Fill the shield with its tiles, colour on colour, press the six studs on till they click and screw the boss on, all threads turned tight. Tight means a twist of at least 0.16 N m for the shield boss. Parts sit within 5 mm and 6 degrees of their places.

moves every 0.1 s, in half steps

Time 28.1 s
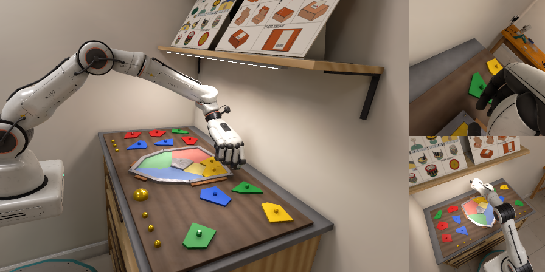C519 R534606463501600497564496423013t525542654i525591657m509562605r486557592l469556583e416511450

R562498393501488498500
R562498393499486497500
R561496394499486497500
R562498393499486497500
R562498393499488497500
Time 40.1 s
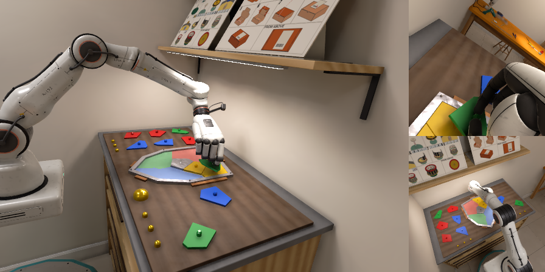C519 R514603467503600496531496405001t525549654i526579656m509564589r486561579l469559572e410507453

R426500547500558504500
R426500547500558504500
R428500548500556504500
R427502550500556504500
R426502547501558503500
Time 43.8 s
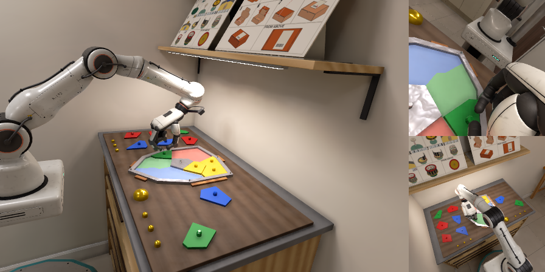C519 R463607503496600499414496450009t525544654i526586656m509563591r486560581l468558573e412516466

R495478531500474500500t500497500m500497510r500497508l500499506
R493492544500464500500i499504500m499499510r500498505l502496506
R490498558500454500500m499500508r500496506l502498507
R490500567498448499500r500498505l501499506
R490500571499444497500m500501503
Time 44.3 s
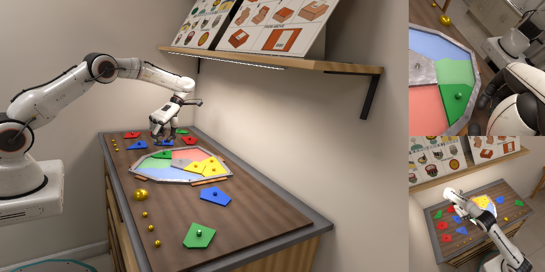C519 R462606518497600497440495420013t525542654i524592657m509561604r486556590l470555583e409521476

R491498570501444498500r500500503
R492496572501444498500r500501502l501500501
R491498570501446498500r500501502
R493506562501452498500r500501502
R494512551501460498500
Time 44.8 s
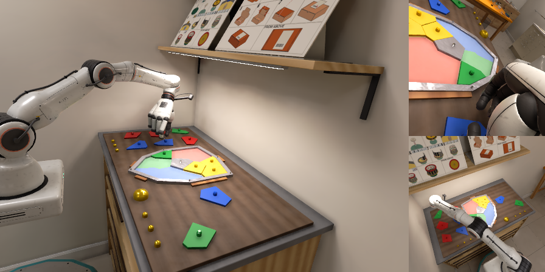C519 R460606536498600496485496401014t525542654i524592657m509562605r486557594l470555584e402529488

R497516537501470498500
R499516524503480499500
R499508511503490499500
hold
hold
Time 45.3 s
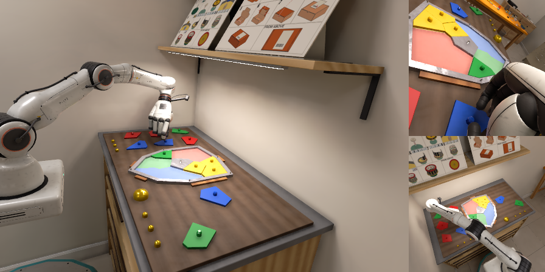C519 R459610541499600496498496400014t525542654i524592657m509562605r486557594l470555584e399531491

hold
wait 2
R500498496
R501496494
hold
hold
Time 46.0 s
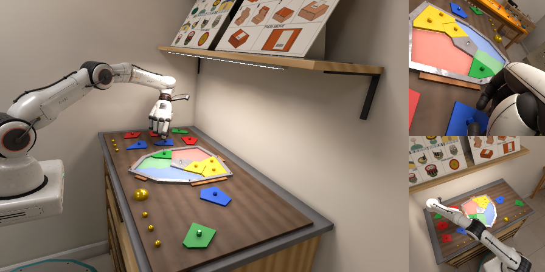C519 R460609541499600496498496400014t525542654i524592657m509562605r486557594l470555584e399530491

hold
R499512497t500505500i501495500
R496522498
R496524498i501495500
R498518499501502498500t500502500i500495500
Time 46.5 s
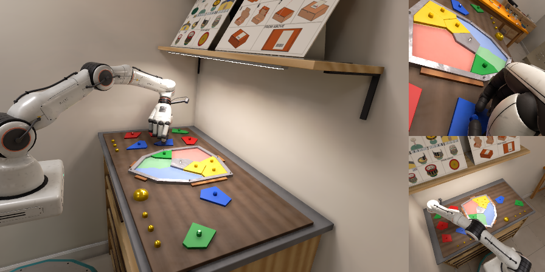C519 R459614541499600496497496400006t525547654i526587657m509562605r486557594l470555584e399531491

R501510498i500495500
R499504497500500500500t500502500i500495500
R499502497t500497500i500495500
Ri500495500
R499500497i501495500
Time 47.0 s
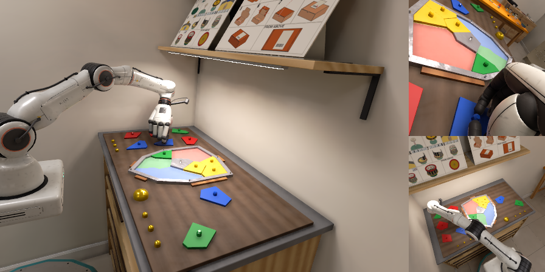C519 R459614541500600496497496400004t524545654i526580656m509562605r486557594l470555584e400532492

Rt500502500i500501500
Rt500505499i500499499m500500499r500500498l500500499
Rt500506499i500498499m500500495r500500496l501500496
R497498496i500497499r500500496
R497488496t500505499i500496499m500500495r500500496l501501496
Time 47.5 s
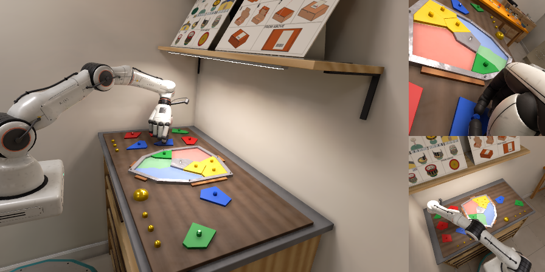C519 R459614541500600496497496400001t524548654i526579656m509562600r486557590l470556581e400532492

R500476496m500500496r500500496l501501496
R503462490500492500500i501495498m500500496r500500496
R507456481500484500500m500500496r500501496l500501497
R512458468500474500500m500500496r499501496l500501497
R516468456500464500500m500500496r499501496l500501497
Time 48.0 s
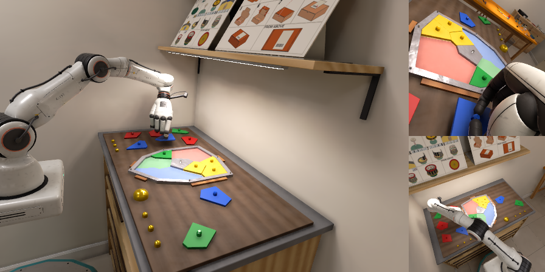C519 R462605536500600496513496401001t524548654i526579656m509562594r486557583l470558575e397523487

R521480446501454498500m500500496r499501497l500501497
R523492438501446498500
R525496434501442498500t501505498m500501497r500502498l500501498
R524496436499444497500
R524496436499444497500
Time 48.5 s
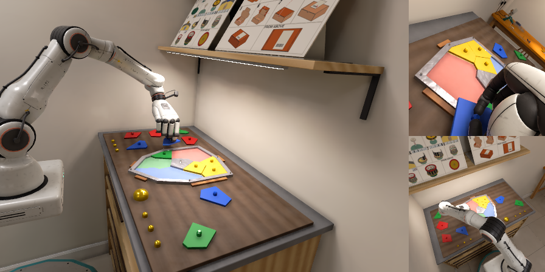C519 R468604520502600497560497420001t524548654i526579656m509563589r486559580l469559572e388502470

R526498432499442497500m500501500r499502499
R525496434501444498500
R524496436501444498500
R525496434501444498500
R523498433501444498500
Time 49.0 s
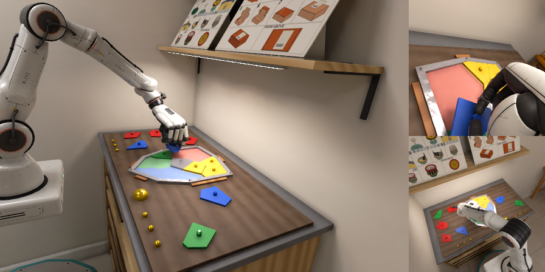C519 R476604503502600499593497462002t524548654i526579656m509564589r485561579l469559572e379489449

R525498434501444498500
R525496434500444496500
R524496440502450496500
R520496447501456498500
R518496456501462498500
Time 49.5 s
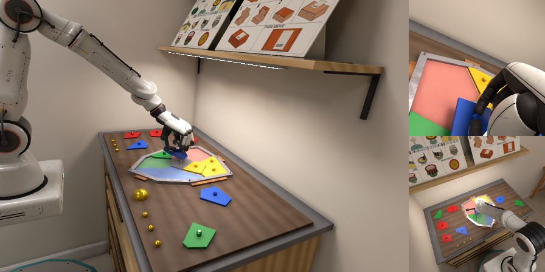C519 R482604487503600501600497509002t524548654i526579656m509564589r485561579l469559572e373485436

R516496465501472498500
R511498474501482498500
R508498480501486498500
R506498480500486500500
R508496480500484500500
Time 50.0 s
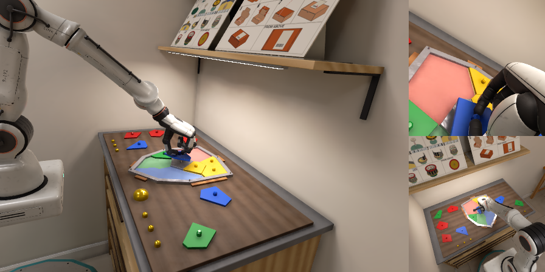C519 R484604481503600502596497527002t524548654i526579656m509564589r485561579l469559572e372485433

R509498478500484500500
R508498480500484500500
R507498479500484500500
R507498479500484500500
R507500479501482498500
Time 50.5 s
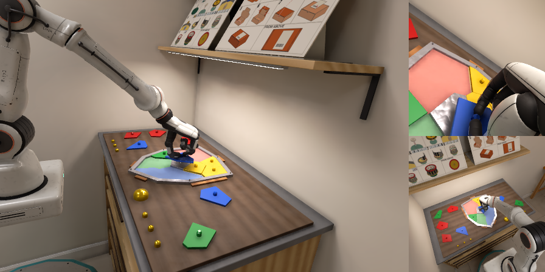C519 R487604476503600502591497542002t524548654i526579656m509564589r485561579l469559572e374485431

R506500480500482500500
R506498480500484500500
R507498481500484500500
R511500474500478500500
R514500464500468500500
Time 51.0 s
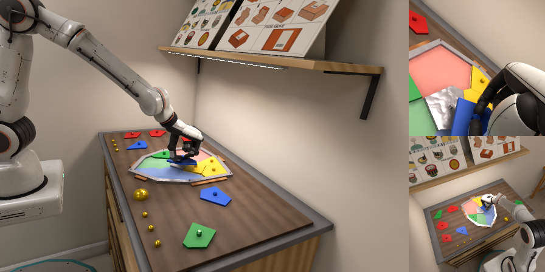C519 R489604470502600502581497558002t524548654i526579656m509564589r485561579l469559572e377486430

R518498457502462501500
R518504453502460501500
R518516453500460500500
R515524463500466500500
R510526472500476500500
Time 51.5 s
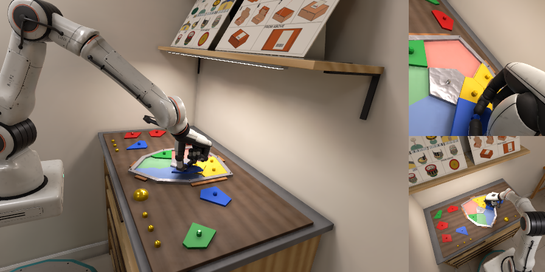C519 R494608460502600504556496582002t524548654i526579656m509564589r485561579l469559572e390490426

R505520482500486500500
hold
hold
hold
hold
hold
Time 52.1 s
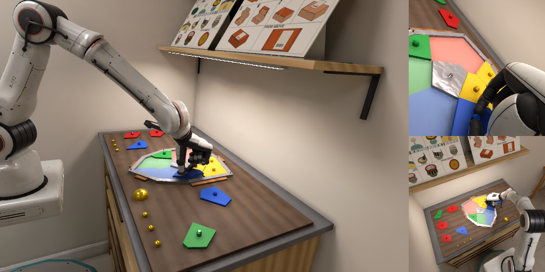C519 R494609458502600504553496585002t524548654i526579656m509564589r485561579l469559572e393491425

R496500503
hold
hold
hold
R496500498500504500500
R496504498500510500500
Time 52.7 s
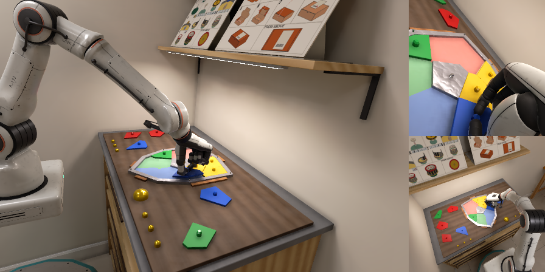C519 R494610458501600504554496584002t524548654i526579656m509564589r485561579l469559572e393491425

R496508498
R498510499
R507508499
R513508497498498499500
R510508498
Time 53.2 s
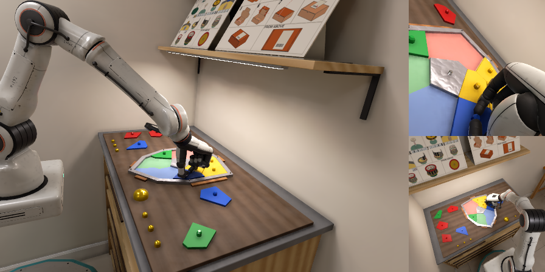C519 R496613458502600503557496582002t524548654i526579656m509564589r485561579l469559572e395492425

R501506498
hold
R498502499
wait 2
R498500499t501502499i500498499
R498498499t500500501i500499500
Rt500499500i500501500
R498496499t500498500i500502500
R498486499t500498500i500502500
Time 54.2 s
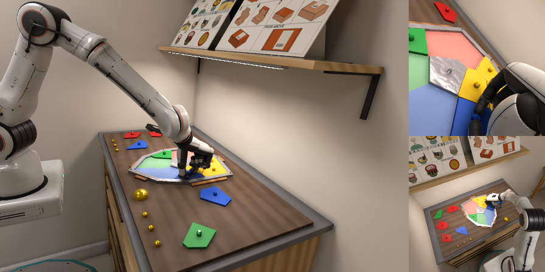C519 R496613458502600503556497583004t524546655i526580656m509564589r485561579l469559572e395492425

R500474496t500497500i500503500
R511464483500490500500t500493500i499510500m500498506r500498505l501498505
R527464465502480501500t500495500m500499508l500498504
R549478440502466501500t501499500i499507500m500500508r501496506l501498508
R564494420500454500500t500501500m500500509r500499507l501499504
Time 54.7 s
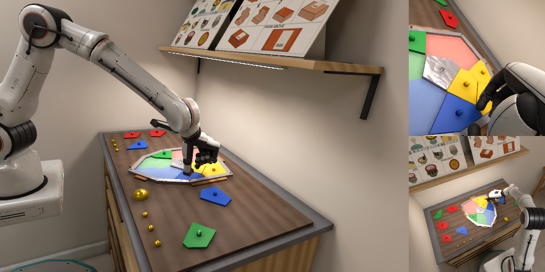C519 R502605451502600504544496590015t524541655i525590656m509563597r486558585l469557577e400495422

R566508417499454502500m500499507r500499506
R560512423501458503500m500499506r500501505l500500502
R554514431500462500500r500500503
R542518445500468500500r500500503l500500502
R528518463499478502500l501500502
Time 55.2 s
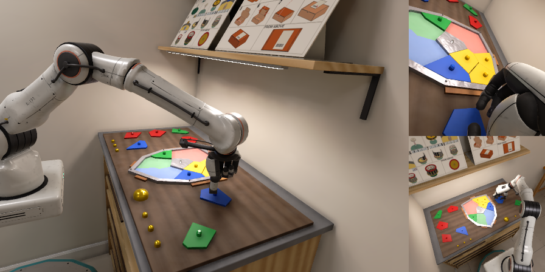C519 R518608432500600505506495600014t524541655i525592656m509562605r486557593l469556582e423515413

R514510482l501500502
R502502496498498499500l501500502
Rl500499502
R497498501
R497502501t500504500i500496500
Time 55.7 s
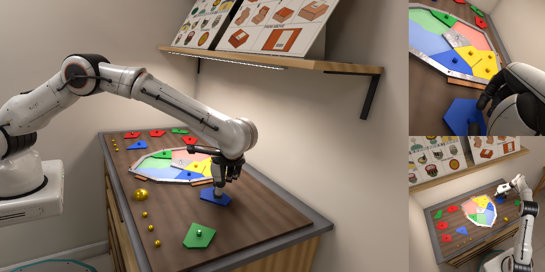C519 R519610429500600504502496600014t524541655i525592656m509562605r486557594l469555585e426520412

R497512501t500505500i500495500
R499520502i500495500l501500500
R499520502t500503500i500495500
R498514499501500498500i500495500
R498506499t500502500i500495500
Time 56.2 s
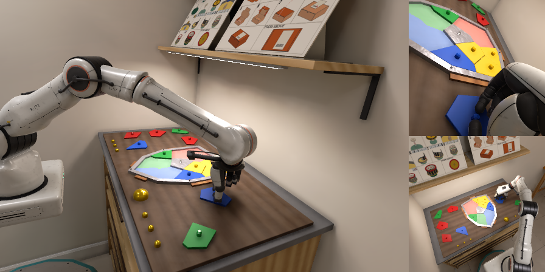C519 R520614429499600504502496600005t524547655i525585657m509562605r486557594l470555585e427521412

Rt500498500i500495500
Ri500495500
Ri500495500
Ri500499501
Rt500503500i500499500m499500499r500500499l500500499
Rt501506499i501498499m500500496r500500496l500500496
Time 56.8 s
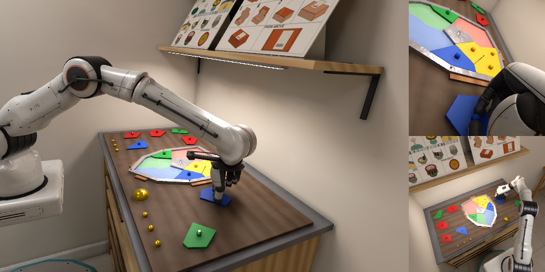C519 R520614429500600504502496600002t524547654i526579656m509562605r486557593l470555584e427521412

Ri501497498m500499495l501501496
R496498498t500505499i500496498m500500495r500500496l501501496
R496486498m500500495r500500496l501501496
R492472503500502500500m500500496r500500496
R484458510500508500500m500500496r500501496l500501497
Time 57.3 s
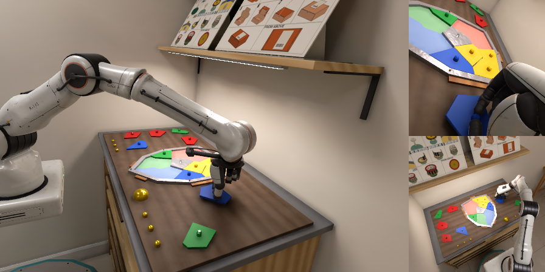C519 R519611430500600504504496600001t524548655i526579656m509561596r486557586l470557578e426519412

R471456521500516500500m500500496r500501496l500501497
R457460532500526500500m500500496r500501496l500501497
R443470540500534500500m500500496r499501496l500501497
R432484548500540500500
R427494554500544500500m500502498r499502498l500501498
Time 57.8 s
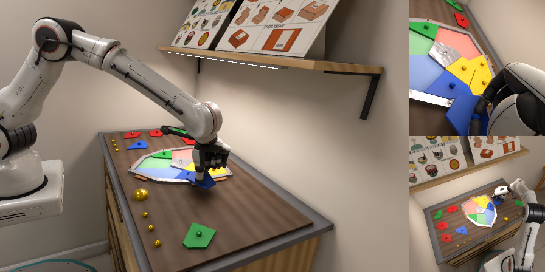C519 R505604440501600504533496594001t524548655i526579656m509562591r486558581l469558573e408501417

R420498560501548498500
R417496561501550498500
R415498560500550500500m500501499r500502499
R419500557500548500500
R429510551500542500500
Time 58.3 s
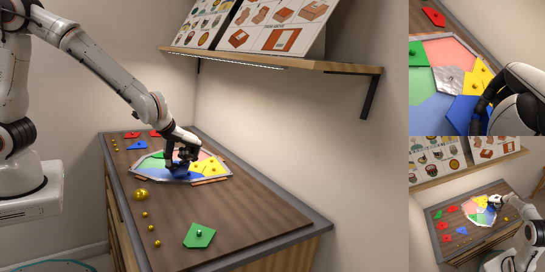C519 R484604456503600503573496569002t524548655i526579656m509564589r486561579l469559572e378486425

R440518541500534500500
R458524530500524500500
R473522518498516499500
R486514509
hold
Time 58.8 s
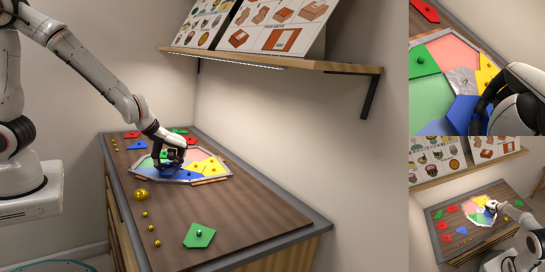C519 R475609462504600502583496555002t524548655i526579656m509564589r486561579l469559572e367484427

hold
hold
R501498498502500501500
R501500498
R498504499500504500500
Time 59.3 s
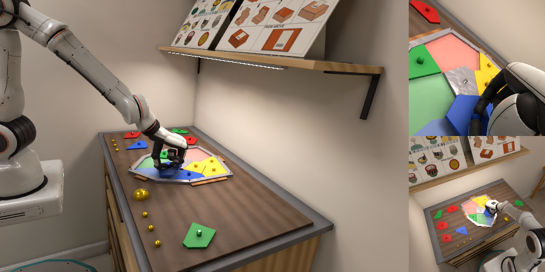C519 R476609462503600503583496555002t524548655i526579656m509564589r486561579l469559572e368484427

R496508498500506500500
R498512499500504500500
R501512498
R508510497
R513508497
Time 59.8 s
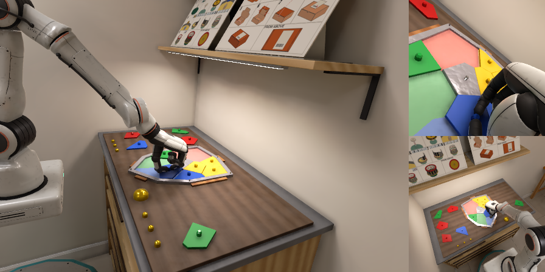C519 R477613462503600503585496553002t524548655i526579656m509564589r486561579l469559572e370484427

R508508497
R503506499
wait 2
R498500499t501503499i501498500
R498498499t500501500i500499500
R500498500t500499500i500501500
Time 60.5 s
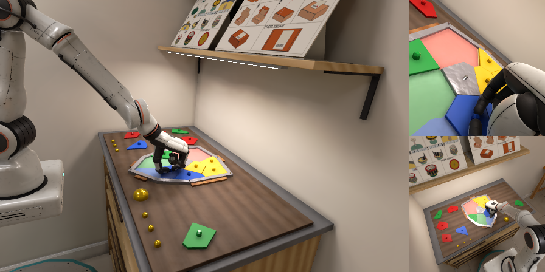C519 R477613462503600503585496553002t524548654i526579656m509564589r486561579l469559572e372484427

R500496500t500498500
R500486500t500498500i500502500
R500474496t500498500i500503500
R505464482t500494500i499508500m500499503r500499502l500499502
R511464465i498509500m500498509r500498506l501498505
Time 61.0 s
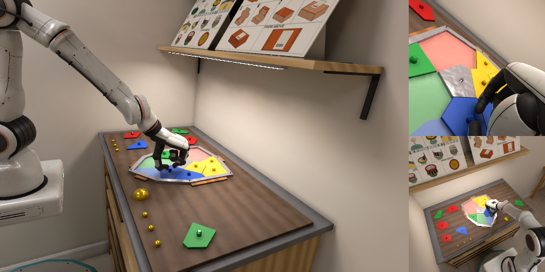C519 R478609460503600503585496553008t524544654i526584656m509564590r486561580l469559573e369484427

R521476441t500498500m500497511r500498504l500498504
R529492418i499504500m500499510r500498508l501498507
R535502397500498500500m500500507r500500506l501499505
R539502381m500500503r500500505l501500504
R543500374m499501502r500500503l501500502
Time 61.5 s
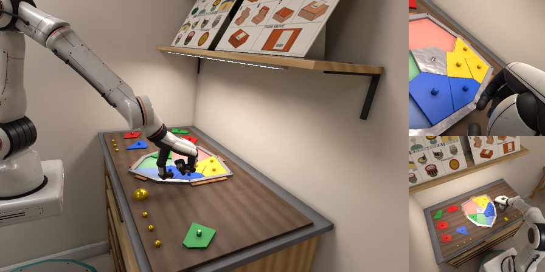C519 R486606437504600503584495554013t524542654i524592657m509561604r486559590l469556581e375485423

R545500374l500500503
R544500376497498501500m500501502r500499502
R543500374m500500501r500499502
R543500374i500499500l501500501
R544502376498500499500
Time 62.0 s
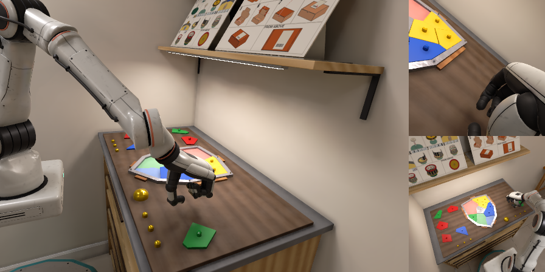C519 R499606402503600503584496555014t524542654i524592657m509562605r486557593l469556584e390491411

R538506391
R531512410498500499500
R521516437
R515518458
R506510480
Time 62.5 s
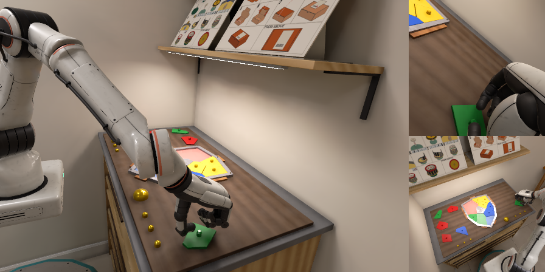C519 R506610380503600503583496555013t524542654i524592657m509562605r486557594l470556585e400499400

hold
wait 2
R499498502
hold
hold
R499498502
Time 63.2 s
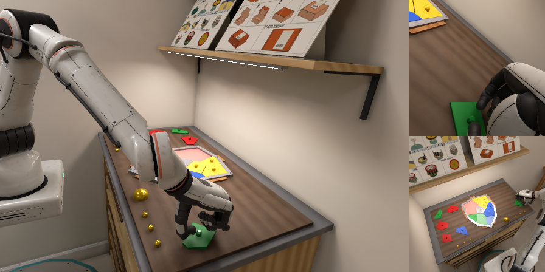C519 R507610379503600503583496555013t524542654i524592657m509562605r486557594l470556585e400499400

hold
R499498502
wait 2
R499506502t500504500i500495500
R499516502
R498522504i501495500
R498518504t500502500i501494499
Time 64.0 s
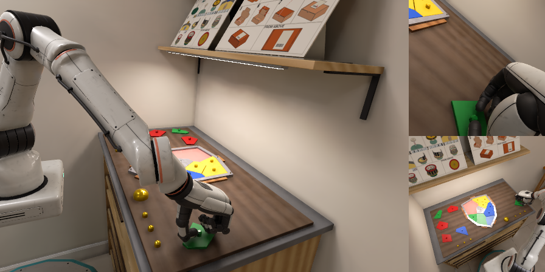C519 R507613380503600503583496555008t524546654i525588657m509562605r486557594l470556585e402500399

R497510501t500502500i501494500
R498502499t500503500i500495500
Rt500498500i500495500
Ri500495500
Ri500495500
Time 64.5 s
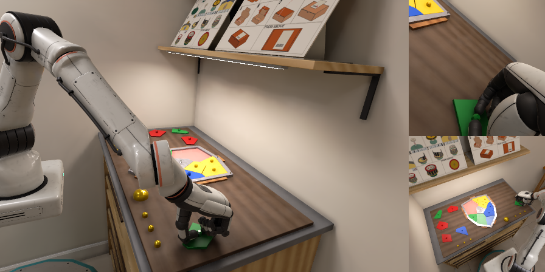C519 R507614380503600503583496555003t524546654i526580656m509561605r486557594l470556585e402501399

R497500501t500501500i500501500
Rt500504499i500499499m500500499r500500499l500500499
Rt501506498i501497498m500500495r500500496l500500496
R499498502t501505499l501500496
R499488502m500500495r500500496l501501496
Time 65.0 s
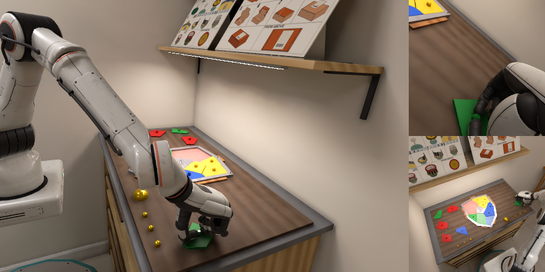C519 R507614380503600503583496555001t525548654i527579656m509562600r486557590l470556581e402501399

R498474504t500504499i500496499m500500496r500500496l501501496
R492460516500498500500m500500496r500500496
R485456533500494500500t500505499m500500496r500501496l500501497
R476462555500492500500m500500496r500501496l500501497
R467470577500490500500m500500496r499501496l500501497
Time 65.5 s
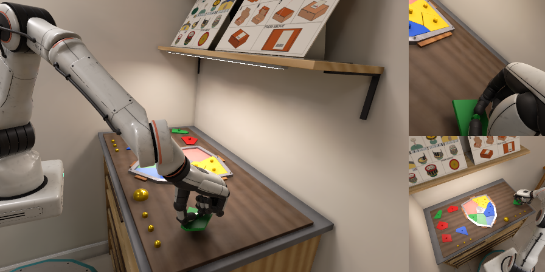C519 R503605389503600503581496559001t524548655i526579657m509562593r486558583l470558575e397496404

R459482601500488500500m500501496r499501497l500501497
R456492612500488500500
R453498617501486503500m500502498r500502498l500501498
R450498618501484503500
R450500618502486501500
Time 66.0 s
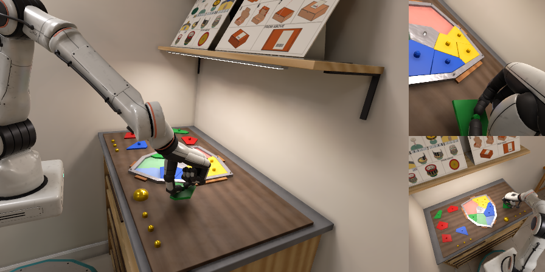C519 R491604419503600502573497568002t524548655i526579657m509564589r486560580l469559572e385488416

R453500617502486501500m500500499r499502499
R454498616502486501500
R453498617502486501500
R451498621503486499500
R453498617503484499500
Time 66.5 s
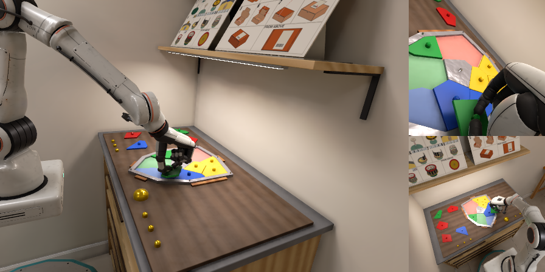C519 R478604452503600502563497577002t524548655i526579657m509564589r485561579l469559572e374485424

R451498617504484502500
R455498614504486502500
R458508602503488499500
R465516585503490499500
R475524561504492502500
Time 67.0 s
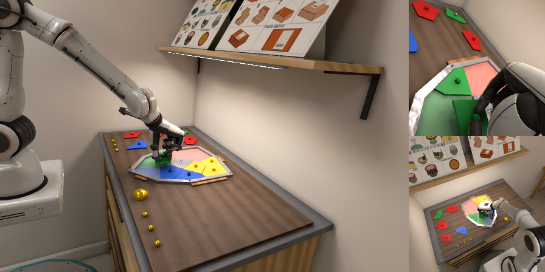C519 R467606479502600502554497584002t524548655i526579657m509564589r485561579l469559572e370484428

R485524542
R492514520503498499500
hold
hold
hold
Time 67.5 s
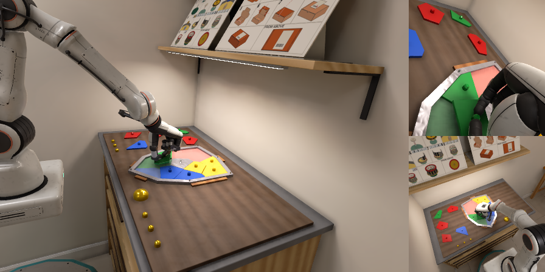C519 R466609483502600503553496585002t524548655i526579657m509564589r485561579l469559572e372484429

hold
hold
R499500497
hold
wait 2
R501504498500504500500
